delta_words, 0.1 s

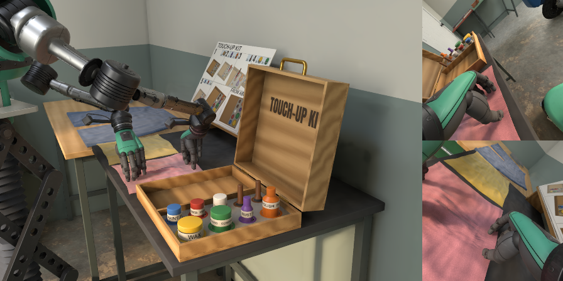R -87 494 1276, 0 100 0, -40 0 92, 43, tips 15 15 125, 21 63 126, 4 83 125, -13 56 122, -28 63 109. L -278 494 1189, 1 100 -1, -43 2 90, 48, tips 15 -10 124, 21 -72 126, 4 -75 126, -12 -61 122, -28 -90 109. Base. Camera 509, -1 31 95, 100 3 0

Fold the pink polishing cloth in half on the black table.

R down 4 near 1 tipaway 0 close 7t500506499i500494499m500500501r500502500 L left 1 down 5 away 3 tipaway 1 close 48t503462491i499521494m501512496r500495500l500501500 B500500500
